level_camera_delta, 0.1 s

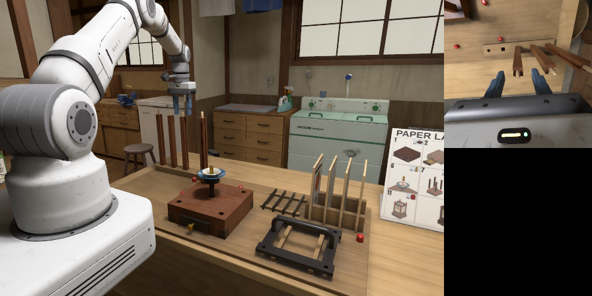R -164 190 1101, -1 100 0, -88 -1 48, 51. Base. Camera 482, 0 30 95, 100 2 0

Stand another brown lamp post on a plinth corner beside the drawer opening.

R500535500
